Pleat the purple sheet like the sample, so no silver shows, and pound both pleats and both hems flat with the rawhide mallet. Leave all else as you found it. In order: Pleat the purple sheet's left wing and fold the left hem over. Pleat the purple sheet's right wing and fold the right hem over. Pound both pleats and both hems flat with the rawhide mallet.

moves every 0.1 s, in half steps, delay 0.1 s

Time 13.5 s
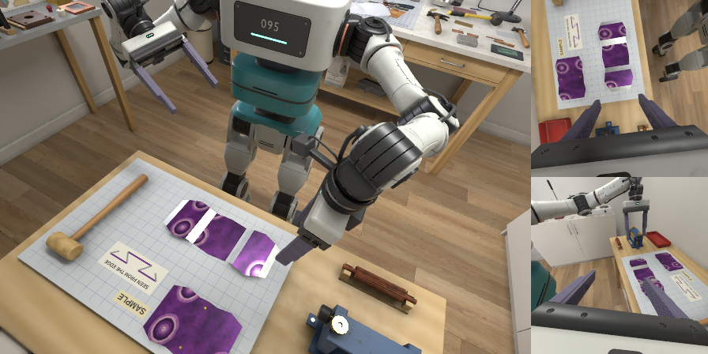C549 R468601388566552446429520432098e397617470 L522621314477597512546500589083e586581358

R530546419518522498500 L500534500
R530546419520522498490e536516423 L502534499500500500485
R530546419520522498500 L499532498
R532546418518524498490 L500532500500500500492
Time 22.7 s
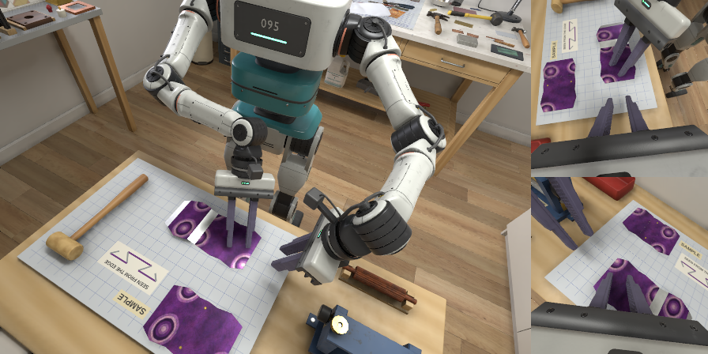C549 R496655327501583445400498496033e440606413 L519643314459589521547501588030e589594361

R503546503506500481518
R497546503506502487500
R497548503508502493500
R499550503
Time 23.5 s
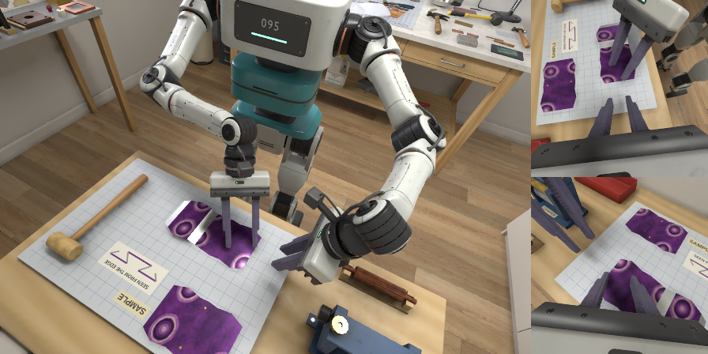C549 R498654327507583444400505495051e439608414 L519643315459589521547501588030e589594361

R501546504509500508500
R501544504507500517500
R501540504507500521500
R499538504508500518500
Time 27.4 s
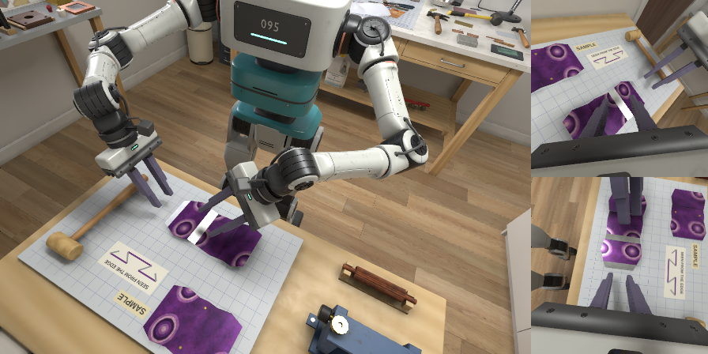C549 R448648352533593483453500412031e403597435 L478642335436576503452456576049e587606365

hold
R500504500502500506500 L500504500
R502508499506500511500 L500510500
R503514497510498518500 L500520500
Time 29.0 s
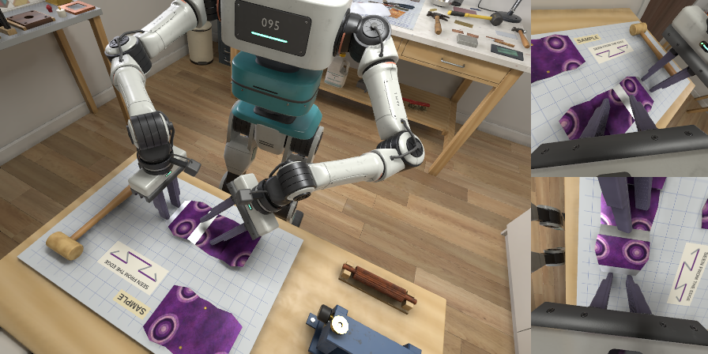C549 R452657350497600501454500411031e422592416 L478652334434575500452458577047e588611368

R545522477499498496500
R546520474498498494500
R543520476
R541518476
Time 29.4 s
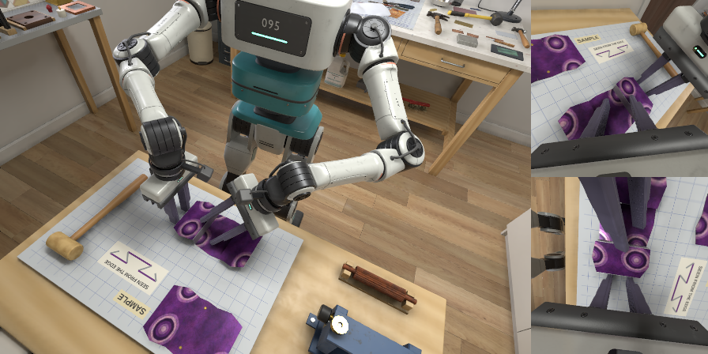C549 R459657346498600501453500412031e428591413 L478652334434575500452458577046e588611368

R550514473498498494500 L499546503507502496500
R544510475494498489500 L497546503503502495500
R538506479493498483500 L497544503499502492500
R531502484488498475500 L497542503494502489500
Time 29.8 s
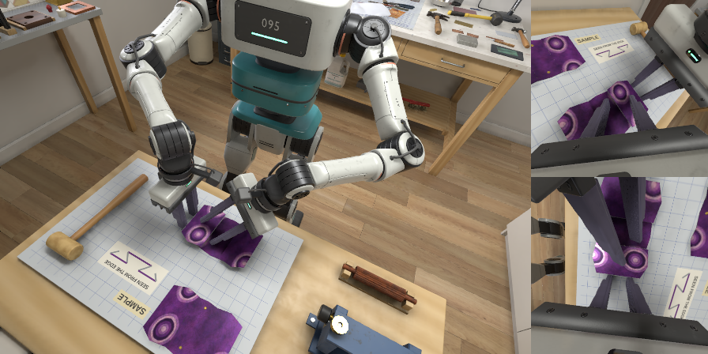C549 R465657343502600498453500412031e431591411 L478652334436577498451462578047e588610367

R525498486483498468500e452532532 L497540503489502487500
R518498490482498464500 L497536503487500487500
R512498492482498464500 L497532503490500489500
R510498493483498466500 L497528503487502487500
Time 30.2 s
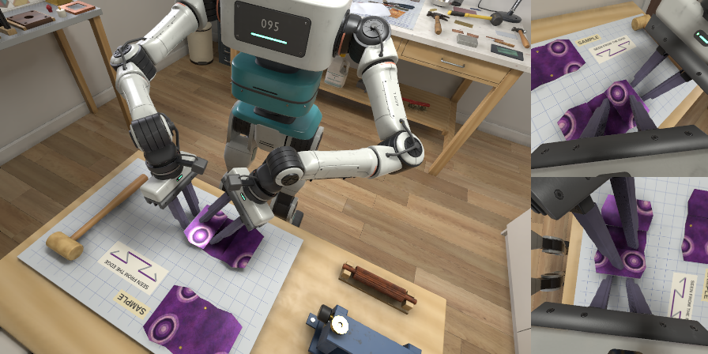C549 R466656342524596487453500412031e420598419 L477653335443581488448475581047e586609366

R510500493483498468500 L497524505482502485500
R511502494487498473500 L497522505480502483500
R509502495489498478500 L494522508480500483500
R504502499493500485500 L492522509482500483500
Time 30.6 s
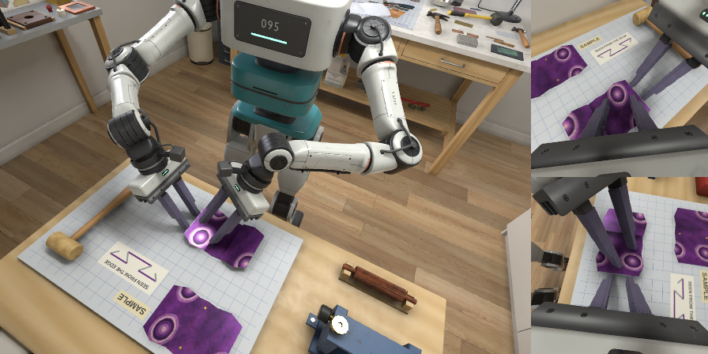C549 R466655342542588478454500411031e414604427 L477653335452584474446495584047e583607365

R495498504 L489526510484500484500
R483488507 L485530513486502488500
R473476513500500500500 L485532513486502488500
R465464515501500504500 L492536509487500487500
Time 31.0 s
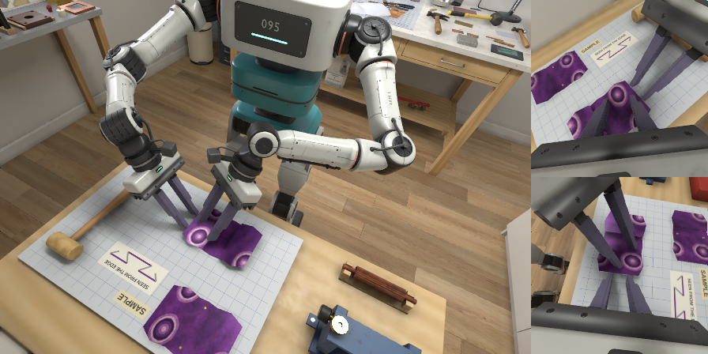C549 R462652344542588478454499411031e411603430 L475654336458584464446509584048e578607364

R462466519504500507500 L498532507490500489500
R470474512504500505500 L498536507493500490500
R481486506503500503500 L499540504
R488494502 L499540504500500494500
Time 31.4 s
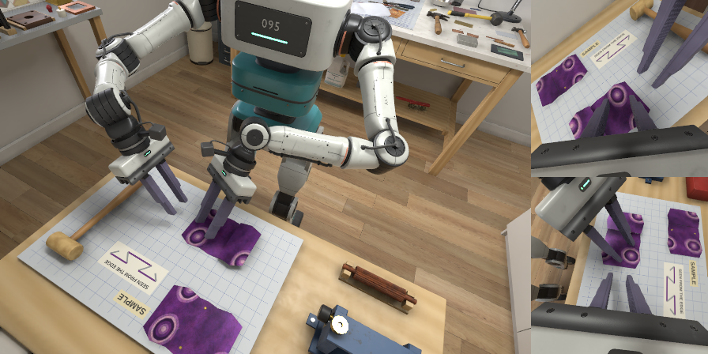C549 R457647347539590479454499411031e407599431 L475654336460582460446515583047e576607364

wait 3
R499504496
hold
R496506495
R496508493
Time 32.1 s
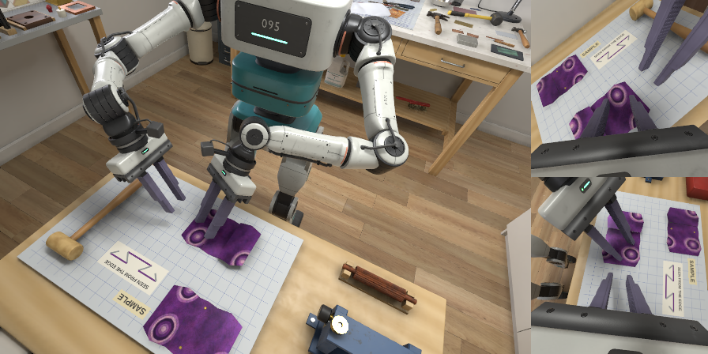C549 R457646347539590479454500411031e407599431 L475654336460582460447515583047e576607364

hold
hold
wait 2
R494500500 L500540506502500493493
R488496502 L498540507502500493487
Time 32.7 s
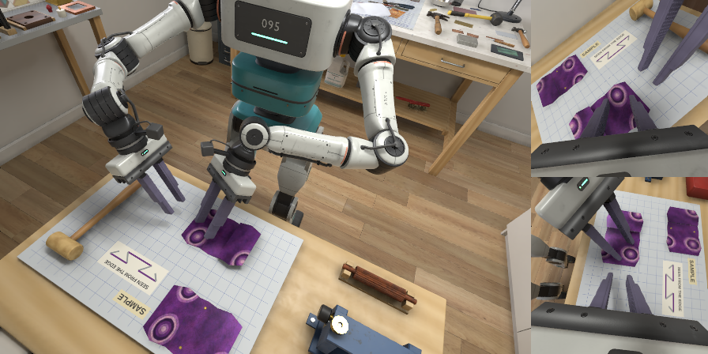C549 R456647347539590480454500411031e407599431 L474654336460582460447515583047e576607364

R478490505499500496500 L497540509
R473488509498498494500 L495538512
R475490508 L494538514
R483494506499500498500 L501534504503498495500
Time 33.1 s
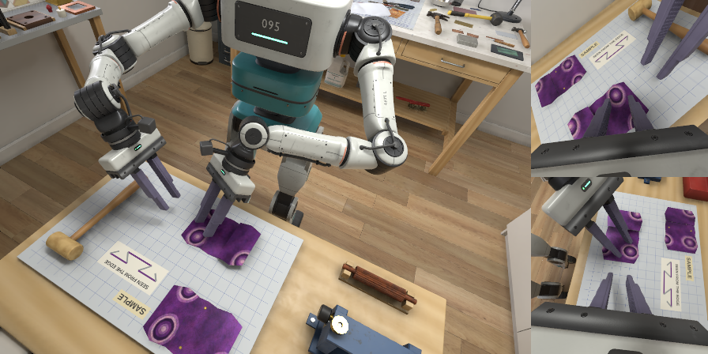C549 R452644349541589479455500411031e404599434 L473654338460582460447515583033e575608364

R490498501 L501536504508498498500
L501536504511498501500
L501540504518500503500
L501542504523500507511
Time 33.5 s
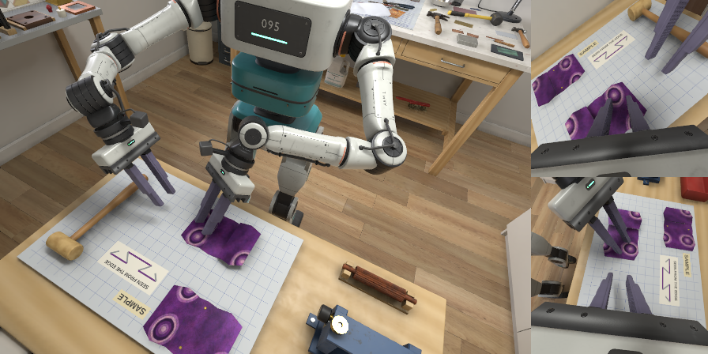C549 R451643350541588478455499411031e403598435 L474654338458583463446510583032e576608365

L502544506524500509500
L500544506521500506518
L499546509515500501500
L501548504510498499500
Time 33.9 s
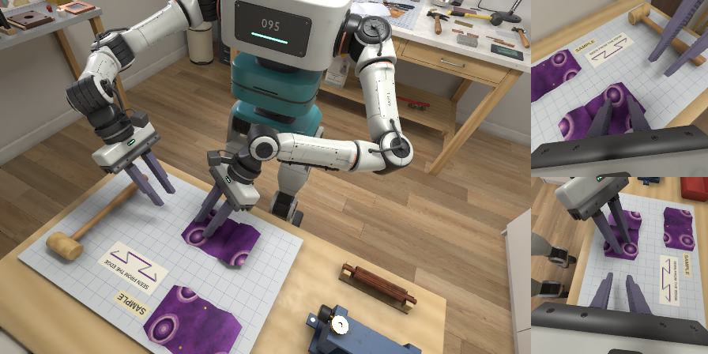C549 R451643350541588478455499411031e403598435 L473654339451583474447494584049e579609365

L503548501
L501548504
hold
L503548503507502496500
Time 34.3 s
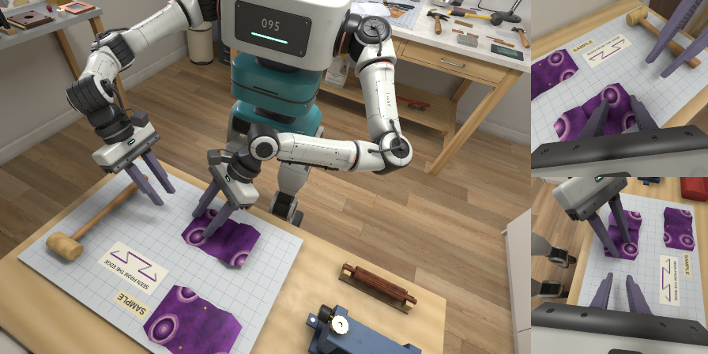C549 R451643350541588478455499411031e403598435 L472654339451583473446495584050e579609365

L504548505504502492500
L502546506498500488500
L501542504493500483500
L502538506488500483500
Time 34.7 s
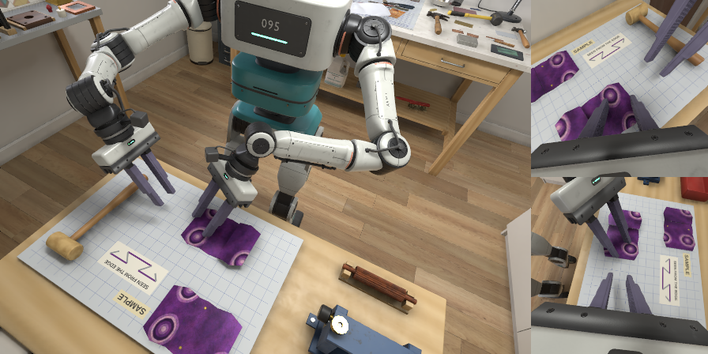C549 R451643350541588478455499411031e403598435 L472655339454583468446502584050e576609365

L503538503489500485500
L503538503491500486500
hold
hold
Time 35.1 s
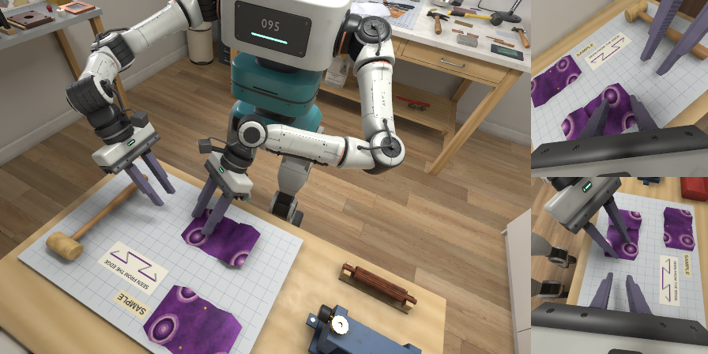C549 R451643350541588478455499411031e403598435 L472654340459582461446513583049e574608365

hold
R494500496500504500500 L505530503
R489496493501512502503 L505514503
R482490491499520504500 L505488503
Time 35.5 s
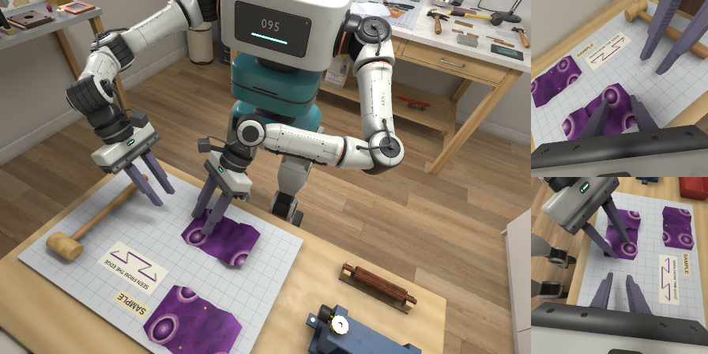C549 R449643349540589477451499413031e403598436 L472654340460583462446513583050e573608364

R479484492499528504504 L505458503500498494503
R476482491500534506500 L504432499
R474484492499536509500 L510430497500500500504
R472488490499536509500 L525444492
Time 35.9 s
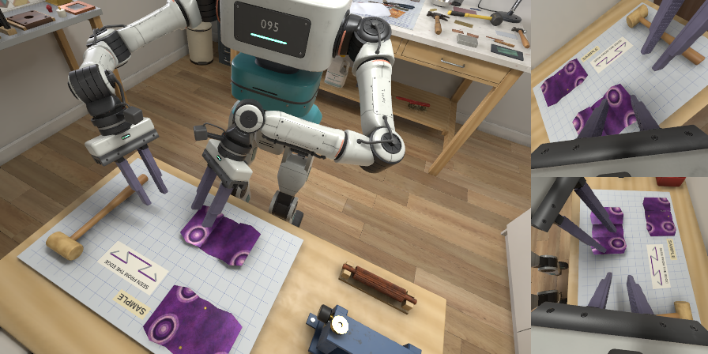C549 R444639347529590468432496427035e400596438 L473642340462584462446514583055e572602362

R472490490498536507504 L542458486503500501500
R472492492498536507500 L551470483504500501500
R472496492501536508500 L557476482504500501504
R472496492501536508500 L560478483504500501500
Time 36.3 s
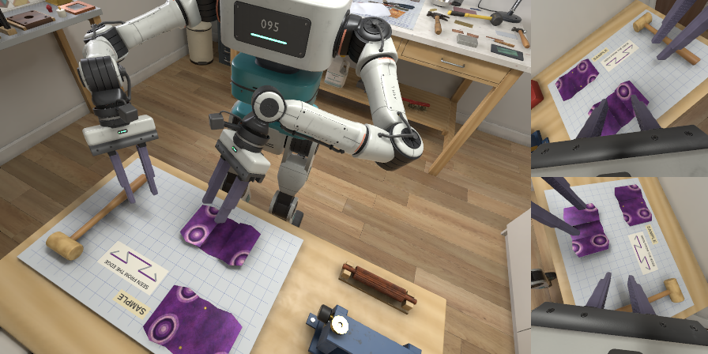C549 R438637345514591461415491448039e400594438 L484635336461585464446511583059e582599361

R475496493498536507503 L560478483504500501503
R473494494498536507500 L559480481504500501500
R471494495501536508500 L559480481504500501500e556480509
R472494492501536508500 L560480483504500501500
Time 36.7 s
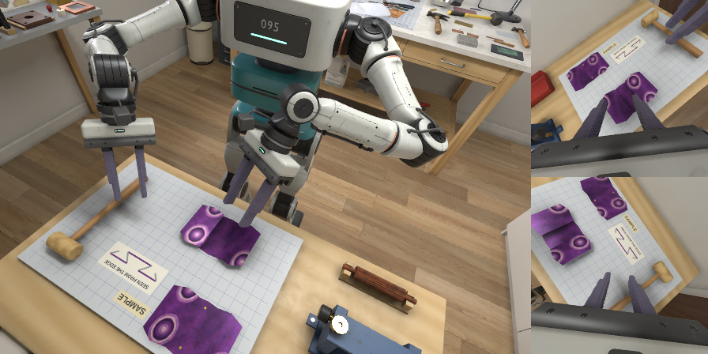C549 R432636344498591459405486473042e400593436 L497630333461585466446508584062e595595363

R473496494499536509504 L560478483504500501504
R472498497499536509500 L557478482504500501500
R473500496498536507500 L555480482504500501500
R473506494498536507500 L553486483504500501500
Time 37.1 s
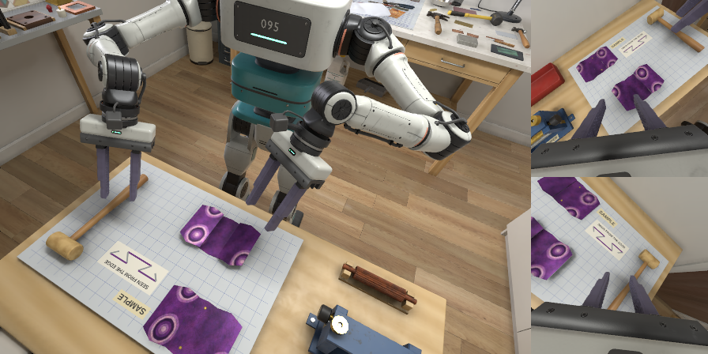C549 R426635343482590461402480500046e403592433 L510625329460586469446505584066e606592366

R472512497499534509503 L551490483503500501504
R472518498501534508500 L549492484503500501500
R474520498501536508500 L548492487504498501500
R474520498499536509500 L546494485504498501500
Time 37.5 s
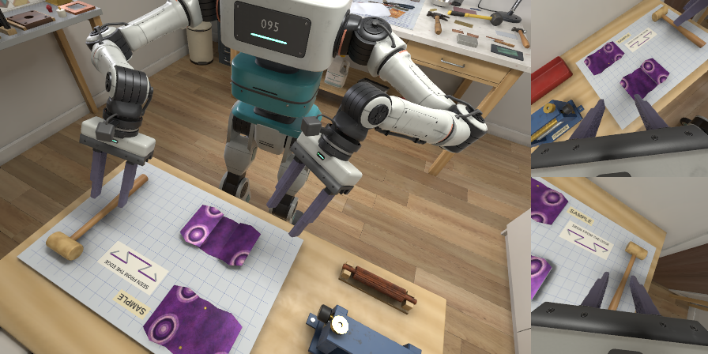C549 R420638342467589468407474526049e407592429 L521623325459586471446502584070e614590371

R476518497498532507500 L540494487503500501500
R483516499499522504500 L530496490
R489510499499514504500 L519496494502500499500
R496504499499508503500 L510498497
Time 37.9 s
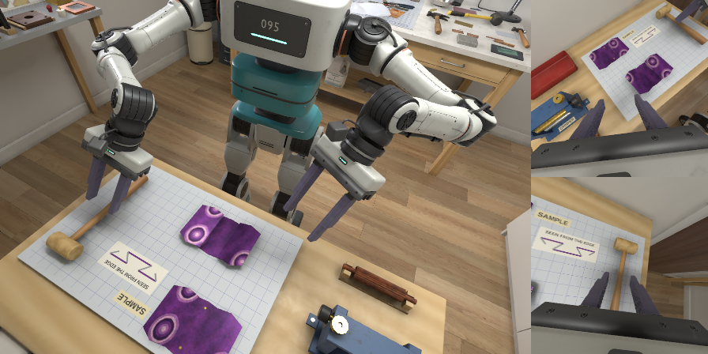C549 R416641342457587474414471543049e410593425 L528621323458587472446501584070e619588374

R498502501500502500500
hold
R500500500
hold
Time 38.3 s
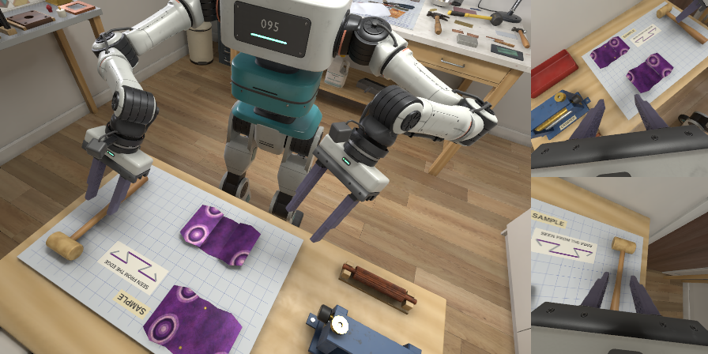C549 R416641342457587474415471543049e411593425 L528621323459587473446500584070e619588374

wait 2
R503496501
hold
R501498502
hold
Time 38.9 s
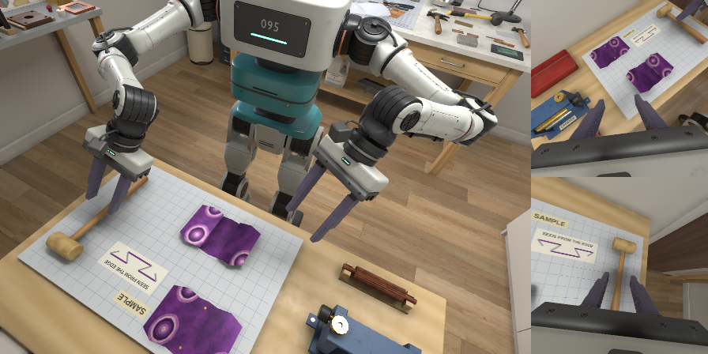C549 R416641342457587474415471543049e411593425 L528621323459587473446500584070e619588374

hold
R495510497500500500486
R489522493500500500483
R479538488
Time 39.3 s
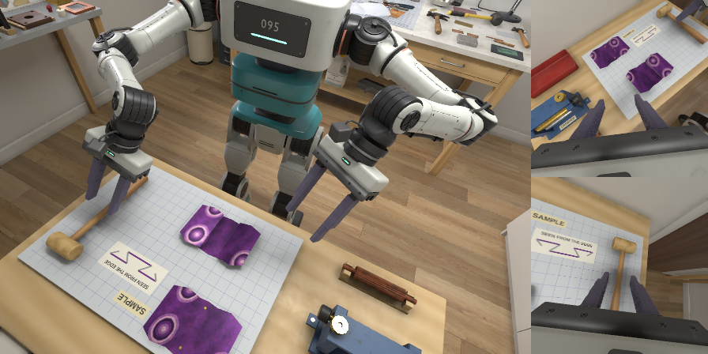C549 R415643341457587474415471543046e411594425 L528621323459587473446500584070e619588374

R476546485
R476544485
R481534487
R487524492
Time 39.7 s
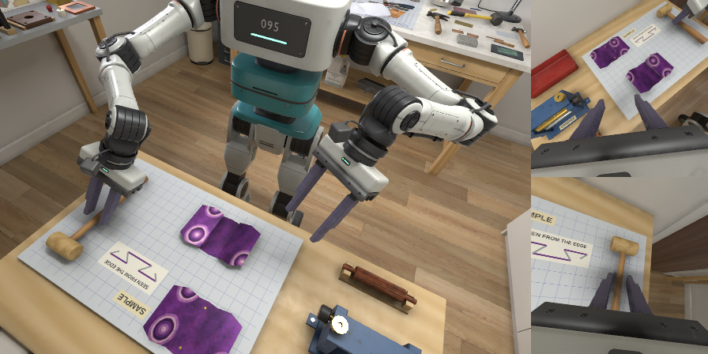C549 R410652338457587475415471543032e412597425 L528621323459587473446500584070e619588374

R494514496
R497506499
hold
hold
R499502498500500500468
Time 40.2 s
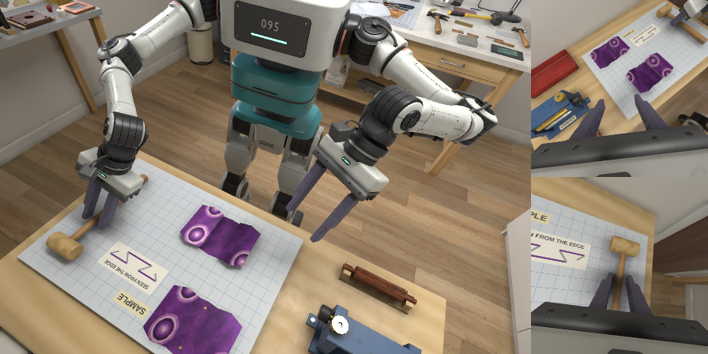C549 R409654338457587474415471543032e412597426 L528621323459587473446500584070e619588374

hold
hold
hold
hold
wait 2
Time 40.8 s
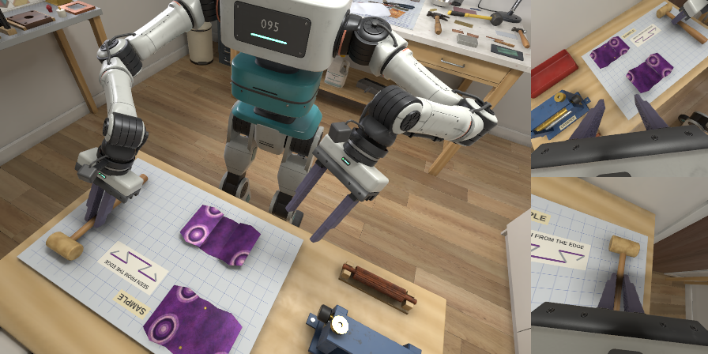C549 R409654338457587474415471544015e412597425 L528621323459587473446500584070e619588374

hold
R502492499499500498500
R502480499499500496500
R508462499497500490500
R520454502495498485500
R542456505495498477500
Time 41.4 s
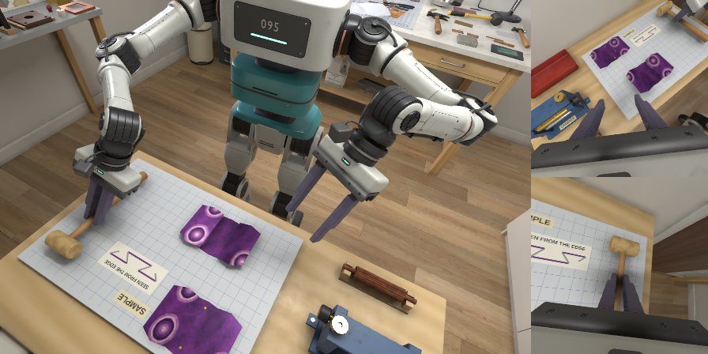C549 R411648338462588473413476544015e410595427 L528621323459587473446500584070e619588374

R561462508493498471500
R574466508491498467500
R581472510491498465500
R585472508491498465500e497520511
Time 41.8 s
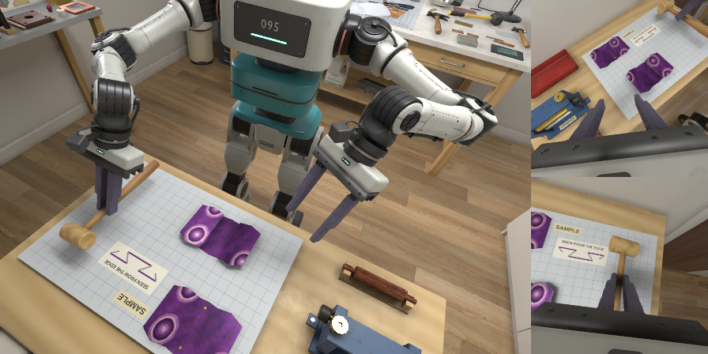C549 R425641339483593467410499543015e407596429 L528621323459587473446500584070e619588374

R585472508491498465500
R585472508491496465500
R583472509490496463500
R581476510490498463500
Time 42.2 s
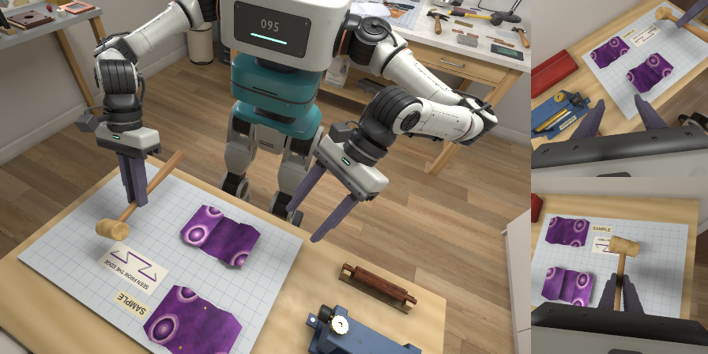C549 R443635341508591460412526540015e407600432 L528621323459587473446500584070e619588374

R581480510490498463500
R578486508491496465500
R576488509491496465500
R576490509490498463500
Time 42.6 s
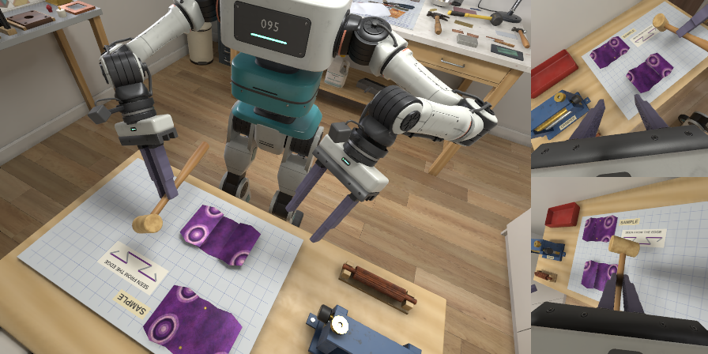C549 R460631343533583454422551536015e408608435 L528621323459587473446500584070e619588374

R576490509490498463500
R576488509490498463500
R576488509488498464500
R575488510489496466500
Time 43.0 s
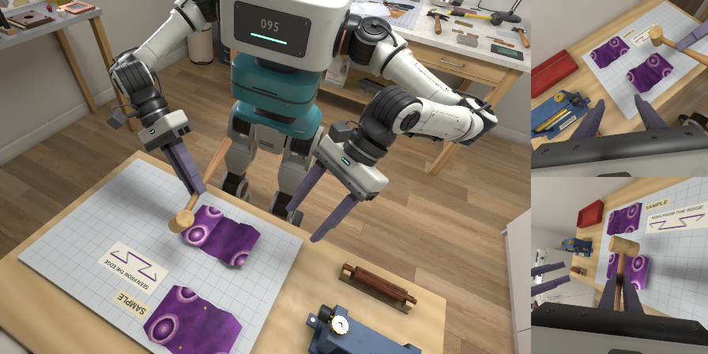C549 R477629345554567449438573530015e411618441 L528621323459587473446500584070e619588374

R573488510491496465500
R570488509491498465500
R564488509491498467500
R547490508493498477500
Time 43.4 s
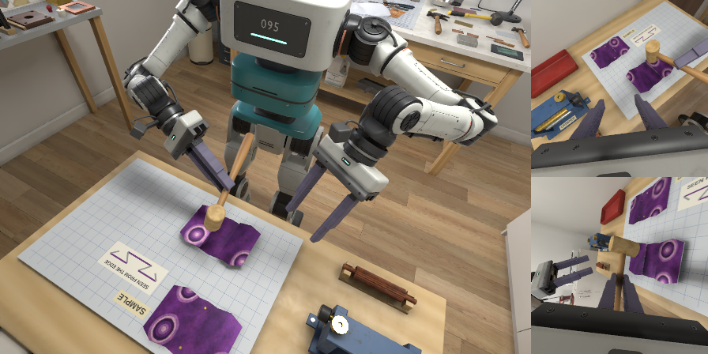C549 R493626347570547446459588523015e417627445 L528621323459587473446500584070e619588374

R531494505495498485500
R515496501
hold
hold
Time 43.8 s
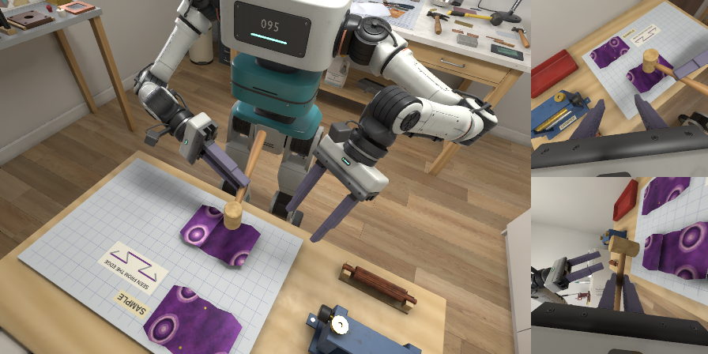C549 R499625348575538446468592520015e419630446 L528621323459587473446500584070e619588374

hold
hold
R498588501
R499662503
R499626504
